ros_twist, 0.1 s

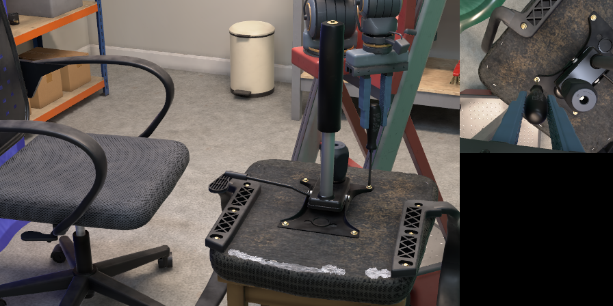R 251 478 799, 0 1 -100, 99 -11 0, 33. Camera 1140 1846 1443, -34 -85 -41, -93 38 -2

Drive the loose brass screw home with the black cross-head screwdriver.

twist: {linear: {x: -0.001, y: 0.001, z: 0.015}, angular: {x: 0.00, y: 0.00, z: 0.00}}
gripper: {position: 0.023}
